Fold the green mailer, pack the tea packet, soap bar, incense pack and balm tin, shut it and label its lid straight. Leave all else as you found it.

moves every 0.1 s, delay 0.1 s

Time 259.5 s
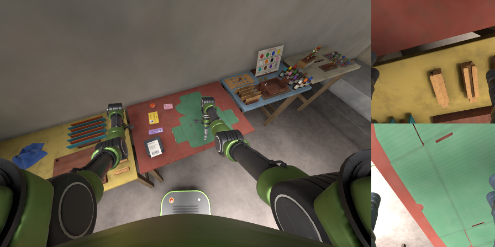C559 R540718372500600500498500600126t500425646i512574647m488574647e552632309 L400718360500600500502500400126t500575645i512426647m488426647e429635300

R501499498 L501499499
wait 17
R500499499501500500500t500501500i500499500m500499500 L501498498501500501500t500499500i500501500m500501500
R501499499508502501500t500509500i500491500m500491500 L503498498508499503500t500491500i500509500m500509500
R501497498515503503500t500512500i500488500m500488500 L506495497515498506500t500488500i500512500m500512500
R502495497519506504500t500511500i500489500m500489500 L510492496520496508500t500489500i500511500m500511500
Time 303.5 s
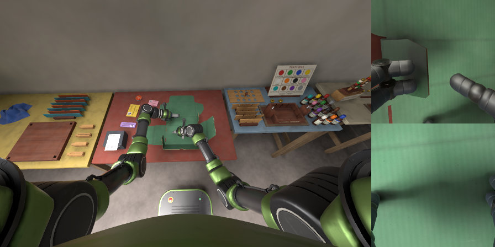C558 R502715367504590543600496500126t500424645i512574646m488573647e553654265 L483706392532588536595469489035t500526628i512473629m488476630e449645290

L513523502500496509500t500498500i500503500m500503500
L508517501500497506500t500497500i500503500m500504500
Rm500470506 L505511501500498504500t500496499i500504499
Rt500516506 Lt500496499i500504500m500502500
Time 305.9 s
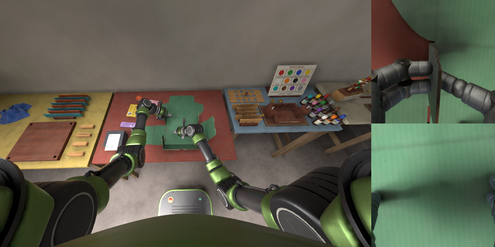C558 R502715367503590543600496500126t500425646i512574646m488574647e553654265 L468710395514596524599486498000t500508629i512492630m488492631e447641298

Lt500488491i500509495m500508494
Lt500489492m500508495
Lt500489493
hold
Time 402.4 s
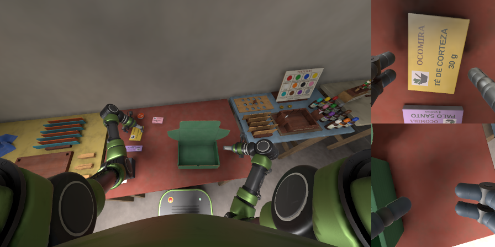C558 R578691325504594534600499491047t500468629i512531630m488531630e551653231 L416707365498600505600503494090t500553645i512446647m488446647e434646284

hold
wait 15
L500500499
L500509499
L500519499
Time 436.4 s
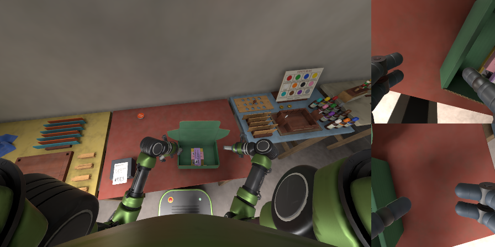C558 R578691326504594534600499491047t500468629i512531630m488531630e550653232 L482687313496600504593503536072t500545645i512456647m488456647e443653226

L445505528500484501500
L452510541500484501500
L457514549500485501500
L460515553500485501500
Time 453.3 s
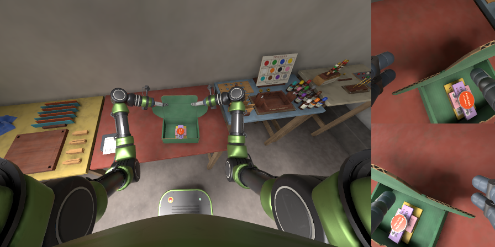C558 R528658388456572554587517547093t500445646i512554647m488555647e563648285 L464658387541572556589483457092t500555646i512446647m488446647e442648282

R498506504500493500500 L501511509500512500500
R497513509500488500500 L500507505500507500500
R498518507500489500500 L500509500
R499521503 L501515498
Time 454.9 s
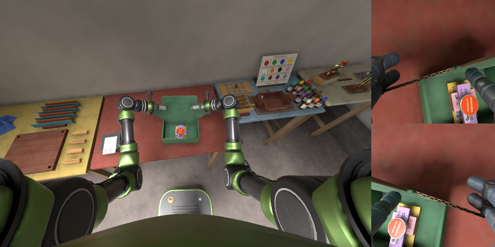C558 R527668387470578555595519525080t500452646i512548647m488550647e561651278 L464668385527578556596482480080t500549646i512453647m488451647e445650276

R495495490496519502500t500517499i500487500m500486500 L506495490496481498500t500486499i500511500m500511500
R494495491496519502500t500514499i500490500m500488500 L507495491496481498500t500487499m500512500
R492496492497518502500t500508499m500489500 L509496492496482498500t500495499i500503500m500507500
R489497492497517501500t500501499i500498499m500493500 L511497493497484498500t500498500i500503500m500509500
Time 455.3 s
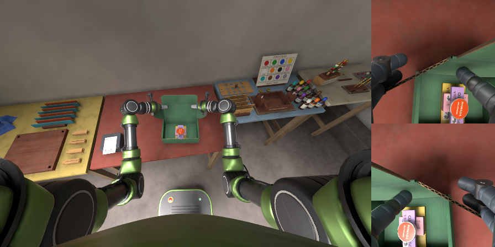C558 R526667384482581556598521502056t500467645i512537647m488543646e559652272 L466667383515581557598479503060t500536645i512462647m488456646e448652269

R488497492498515501500t500496500i500501500m500496500 L512497493498485498500t500502500i500500499m500506500
R487497493498515501500t500490497i500505496m500503500 L513497493498486498500t500507497i500497496m500499500
R485498495497513502500t500494500i500505500m500499500 L516498495497487498500t500504500i500497500m500503500
R483499497496510502500t500502499i500499500m500492499 L518499498496490499500t500497499i500501500m500508499
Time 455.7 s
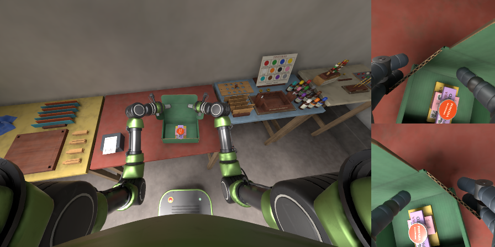C558 R522667382491582556596522483062t500462643i512538645m488545647e558653267 L469667381507582556595478521063t500539644i512462645m488455647e450654264

R485500498496503500500t500512499i500493501m500485499 L515501499496497500500t500488499i500508501m500516499
R489500498497497499500t500513498i500490499m500484498 L511501498497503501500t500487498i500510500m500516499
R492500497498492498500t500509498m500487498 L508501497498507502500t500491497i500508499m500514498
R494501496498491497500t500501499i500498499m500493498 L507500497498509503500t500498499i500502499m500507498
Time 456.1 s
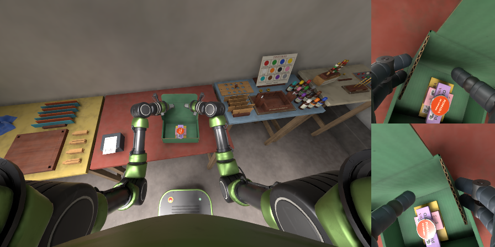C558 R518667381492585553596521479046t500472642i512532645m488537646e556653268 L474667380505585553595479525047t500529642i512468645m488463646e451653265

R495502496498490497500t500500499i500499499m500494498 L505501497498510503500t500500499i500500499m500506498
R497503498498491497500t500500499i500498499 L504503498498510503500t500500499i500501499m500505499
R498505499498490497500t500502498i500497498m500495498 L502505498498509503500t500498498i500503498m500506498
R498505499499491497500i500496498m500495498 L502505499498509503500
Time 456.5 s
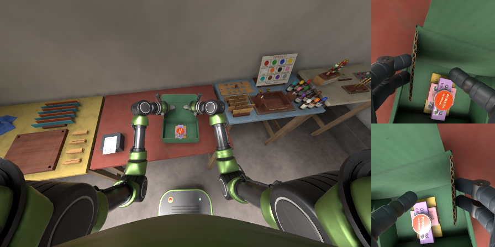C558 R516668380490586550598518490043t500473641i512533644m488534644e556653271 L475668380508586550597483514043t500527641i512468645m488466645e451653267

R500506499499493498500t500501498 L501505500m500505498
R501505500i500496498m500497498 L499505500t500500499i500503498m500503498
R503505500t500500498i500496498m500497498 L497505500t500500499
R504504501m500498498 L497504500t500500498i500503498m500502498
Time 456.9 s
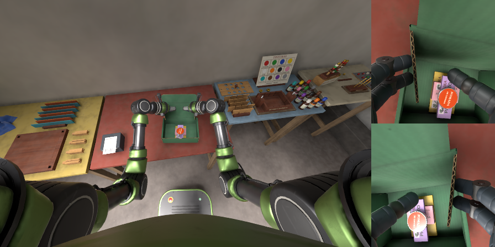C558 R516670381488587548599515497039t500474638i512531642m488529642e556652273 L475670380509587549599485508039t500526639i512469642m488470642e451652270

R504503500t500501498i500497498 L496503500
R504502500i500498498m500499498 L496501500t500500498i500502498m500501498
R504501499t500501498i500498498 L496501499i500502498m500501498
R504500499t500500498m500499498 L496500499t500499498
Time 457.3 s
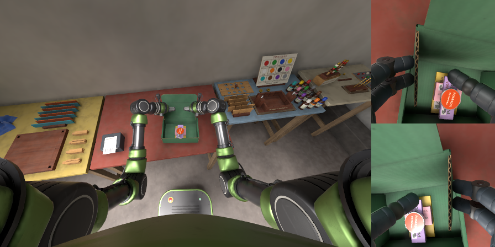C558 R518671381488587548599515497036t500475636i512529640m488529640e556652273 L474671380509587548599485508037t500525637i512471640m488471641e450652269

R504500499t500500498i500499498 L496500498t500499498i500501498m500502498
R504500499t500500498i500499498m500498498 L496500499t500499498i500501498m500502498
R504500499t500510489i500489488m500488488 L496500499t500500498i500501498
R504500499m500488488 L496500499t500490489i500511489m500512488
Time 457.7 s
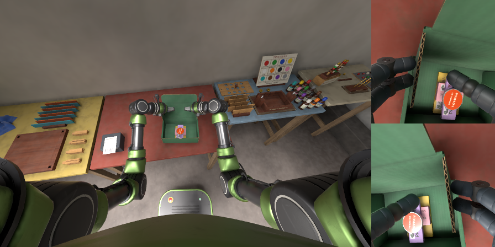C558 R519671381488587548599515497035t500476634i512527638m488529638e556652272 L472671380509587548599485508035t500524635i512473638m488471639e450652269

R504500499i500492491 L496499498i500510489
R504499499t500509496i500490496m500489495 L496499498t500493491
R505499498t500506499i500492499m500491498 L496499498t500491496i500510496m500511495
R505500498m500493499 L496500499t500494499m500509498
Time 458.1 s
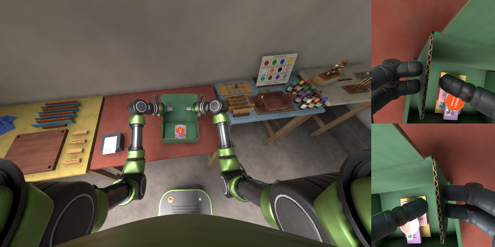C558 R521671381488587548599515497011t500488624i512516627m488517628e557652272 L471671379509587548599485508017t500515624i512482628m488480629e450653269

R505500498t500503501i500495500m500495500 L496500499
R504500499t500503500i500496499m500495499 L496500499t500497500i500505499m500506499
R503500499t500503500i500496499m500495499 Lt500497500i500505499m500505499
Rt500503500i500496500m500494499 Lt500497500m500505499
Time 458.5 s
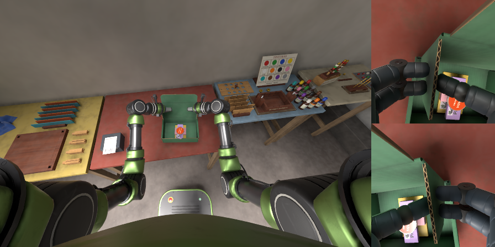C558 R522671381488587548599515497002t500492624i512510628m488512628e557652272 L469671379509587548599485508004t500509624i512489627m488488628e449653269

Rt500503500i500496500 Lt500497500i500504500m500505499
Rt500504499i500496499m500494498 Lt500497500m500505499
Rt500505498i500495498m500494497 Lt500496499i500505499m500506498
Rm500493497
R500501494504501500500 L500501494504500500500t500495498i500506498m500507497
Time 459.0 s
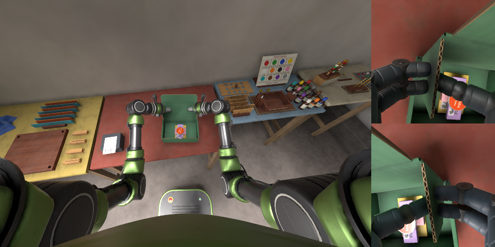C558 R523672381488587548599515497000t500493626i512509629m488511630e557652272 L469672379509587548599485508001t500507625i512490629m488489629e449653269

R500504486511501500500i500494498 L500504485511501500500
R500507477517501500500t500505497 L501507477517500500500i500506497
R500510471521500501500t500506497 L501510471521500500500t500495497i500507497m500508496
R500513470522500501500m500493496 L501513470522500500500t500494497
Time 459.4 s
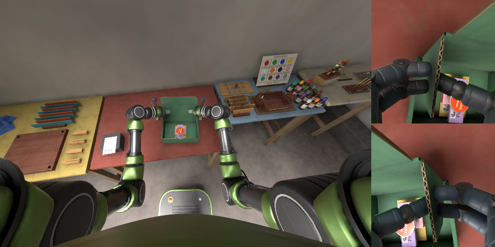C559 R523673377489582556599515498000t500493626i512509629m488511630e558654263 L469673376509582557599484506000t500507626i512490629m488489630e450654260

R500517472522500501500 L501517472522500500500
R500520475522500501500 L500520475522500500500
R500523477522500502500 L500523477522499499500
R500527478522500502500 L500527478522499499500
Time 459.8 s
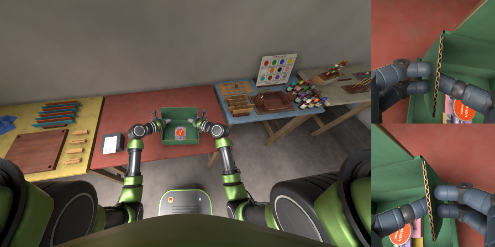C558 R523678369488562577599516502000t500493626i512509629m488510630e562655239 L469678367509562578599484501000t500507626i512491630m488490630e451655236

R500531480522500501500 L500531481521500499500
R500533484521500501500 L500534484521500500500
R501536487521500501500 L500537487521500500500
R502531490517500501500 L499532490518500500500t500497498i500504498m500503498
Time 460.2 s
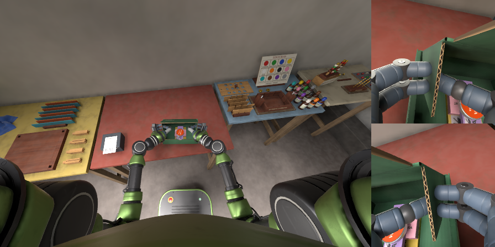C558 R522686363487543589598517507000t500493626i512510629m488510630e564654231 L470686362510543590599483497000t500507626i512490629m488490630e451654228

R502520494511501501500 Lt500500499i500501500m500499500
L499509497t500502500i500498500m500498500
Lt500503500i500497500m500497500
Lt500504500i500495500m500497499
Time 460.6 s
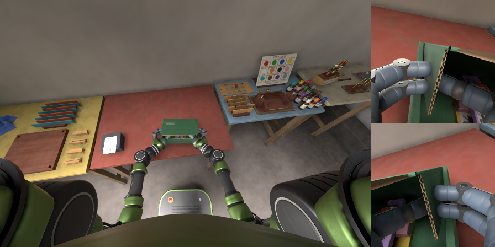C558 R523693360487528595598516509000t500493626i512509629m488511630e565653229 L469693359510529595599484495002t500508626i512490629m488488630e451653225

R500501500 Lt500509501i500492501m500492500
Lt500511502i500491501m500490500
Lt500509502m500491500
Lt500506502m500497500
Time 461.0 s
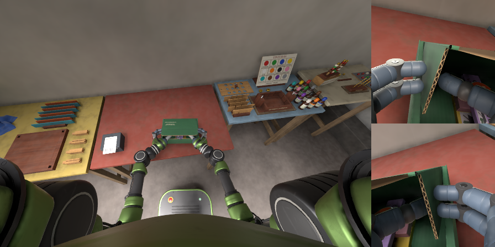C558 R523693360487528595598517508000t500493626i512509629m488511630e565653229 L469694359510529595599484495017t500516627i512483630m488481630e451653225

hold
hold
hold
L499498496
L499495490
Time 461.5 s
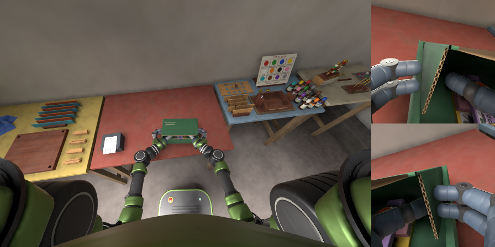C558 R523693360487528595598517508000t500493626i512509629m488511630e565653229 L470694359510529595599484495026t500522629i512479630m488478630e451653225

L498493482
L496491474
L486491473
L472493477
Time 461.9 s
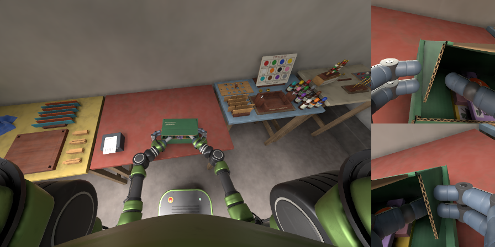C558 R523693360487528595598517508000t500493626i512509629m488511630e565653229 L468691353510529595599484495026t500522629i512479630m488478630e453651218

L460494493t500509500i500491500m500492500
L455495515t500517508i500483508m500484508
L453494532t500508500i500492500m500493500
L453494541t500510507i500489507m500490507
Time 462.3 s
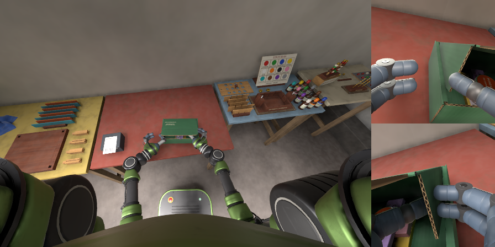C558 R523693361487528595598517508000t500493626i512509629m488511630e565653229 L457689351510529595598484494039t500529631i512473632m488472632e458651220

L461495535500499500500t500513511i500490510m500491510
L476497521t500521513i500482512m500482512
Lt500526508i500475508m500475508
L498499501t500527503i500472504m500471504
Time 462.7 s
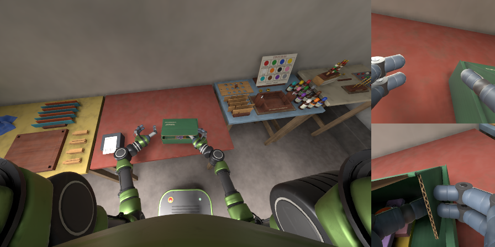C558 R523693360487528595598516508000t500493626i512509629m488511630e565653228 L444688362510528595598483495071t500545643i512457643m488458643e456654233

Lt500520501i500477501m500477501
Lt500513500i500486500m500485500
hold
L502499500499501500500i500498500m500498500
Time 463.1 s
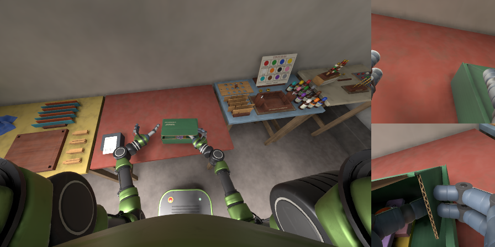C558 R523693360487528595598517508000t500493626i512509629m488511630e565653229 L443688363509529595599484495126t500573646i512428647m488428647e456655234

Rt500507496m500493497 L510494505495505500500
L518490511489509501500
L525488514485512501500
L528489515483513502500
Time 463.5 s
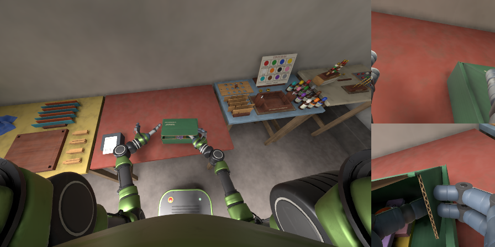C558 R523693360487528595598517508000t500493626i512509629m488511630e565653229 L447686365515536592598483490126t500575646i512426647m488426647e454655238

L530492514482513502500
L531495513482514502500
L532498512482514502500
L532499511482514502500
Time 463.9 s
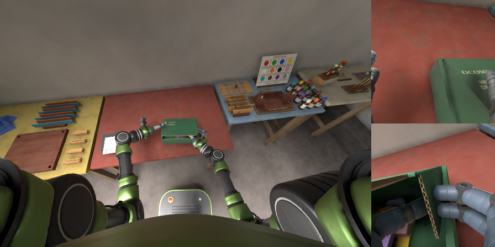C558 R523693360487528595598516508000t500493626i512509629m488511630e565653229 L458684370528554579596482478126t500575646i512426647m488426647e450656248

L532500511482513501500
L532500511482513501500
L532500512482514501500
L533500512483514502500
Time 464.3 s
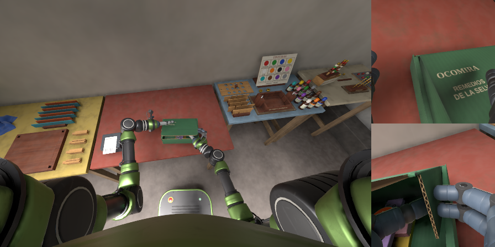C558 R523693360487528595598516508000t500493626i512509629m488511630e565653229 L468685373537568563593479469126t500575646i512426647m488426647e448655258

L533500511483514502500
L533501511483513502500
L533500511482513502500
L533501512482513502500
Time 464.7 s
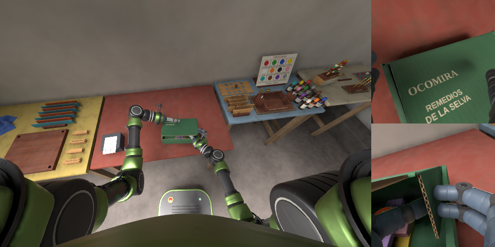C558 R523693360487528595598516508000t500493626i512509629m488511630e565653228 L479685376544580541587473459126t500575646i512426647m488426647e447651275

L533500512482514502500
L533501511482514501500
L534501510483513501500
Rt500505496i500496498m500494497 L532503507484512502500
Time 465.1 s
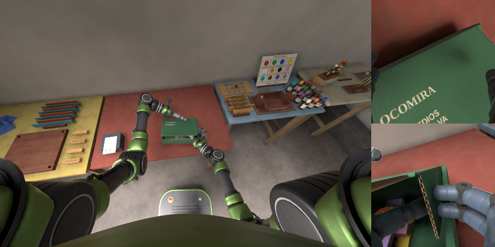C558 R523693360487528595598516508000t500493626i512509629m488511630e565653228 L491686380547587516581465452126t500575646i512426647m488426647e450643293

Rt500502499i500499500m500498499 L524513502490508504500
Rt500499500i500501500m500501500 L514523498496504505500
Rt500498500i500502500m500502500 L505521496500501504500
R500499498t500496500i500504500m500503500 L501511497
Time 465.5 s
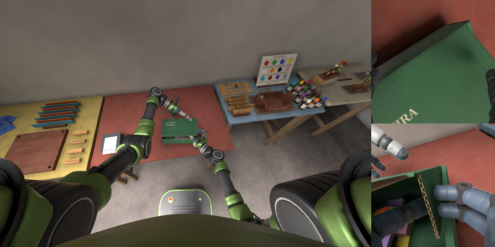C558 R523693360487528595598517508001t500493627i512509630m488512631e565653228 L499691381544590498577461449126t500575646i512426647m488426647e454634306

R500496493t500495500i500505500m500504500 L500503498501499501500
R501494486t500487502i500512501m500512500
R503491478t500479502i500520501m500521500
R508490472t500473513i500526512m500525512 L500500499t500499500
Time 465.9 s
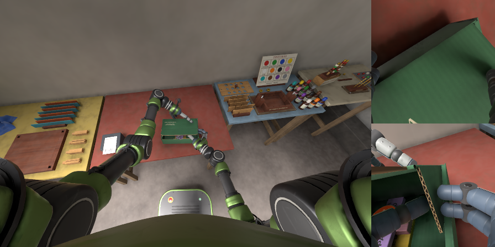C558 R523693358487529595598517509012t500486627i512515630m488517631e565653226 L500693381543590499578463449126t500576646i512426647m488426647e455634305

R522491475t500477517i500523516m500518514
R533494479499500500500
R530496474493499499500t500492507m500505506 Lt500499500
R515497464486498498500t500497502
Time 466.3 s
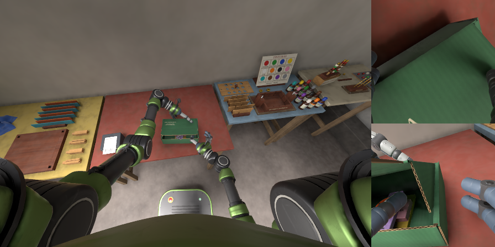C558 R529690350487529595598517509067t500458643i512542645m488541644e564650217 L500693381543590499578463450126t500575645i512426647m488426647e455634305

R495497459481497498500
R480498460479497498500
R468499468478498498500
R460499477478498498500
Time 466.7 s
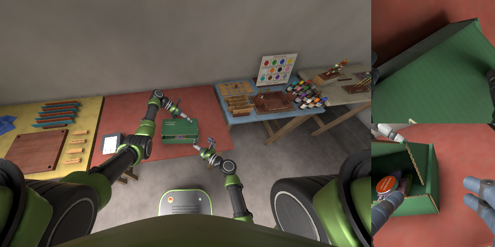C558 R530690337485547587598516509071t500455645i512543646m488544646e565646207 L500693381543590499578463449126t500576645i512426647m488426647e455634306

R455498483478498498500
R452498485478497498500 L500501499501500501500
R452498485478497498500 L501502497503499504500t500498501
R452499485478498498500 L503505494505498508500t500498501
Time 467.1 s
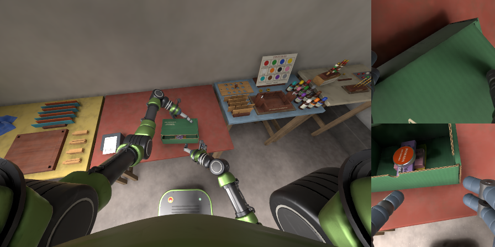C558 R516690330484568572598516507071t500455645i512543646m488544646e576647212 L500693381542591499578463449126t500576645i512426647m488426647e455634305

R452499485478498498500 L505507494506498511500
R452499485477498498500 L506509495507498513500
R453500485477497498500 L506509497507497513500t500497502
R452500486477497498500 L505510498507497513500
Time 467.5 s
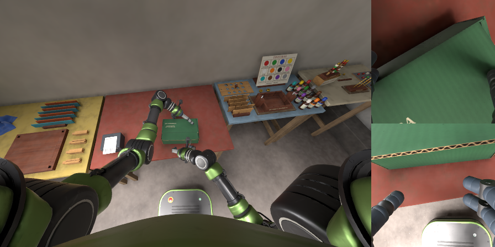C558 R499690325484584552599515506071t500455645i512543646m488544646e576652227 L501695380533594505582474449126t500576645i512426647m488425646e457637301

R452500486478497498500 L504507498505497510500t500496502
R454499487479498498500
R468499491485498499500 Lm500502501
R484499495 Lt500496502m500503501
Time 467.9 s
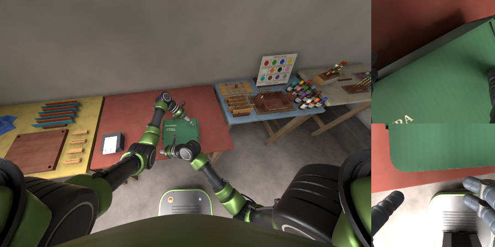C558 R483691320486595528599513506071t500455645i512543646m488544646e566655243 L502697380523597511585486450126t500576645i512426647m488424646e459640297

Lt500495502
R500499498
Lm500503501
Lt500495502
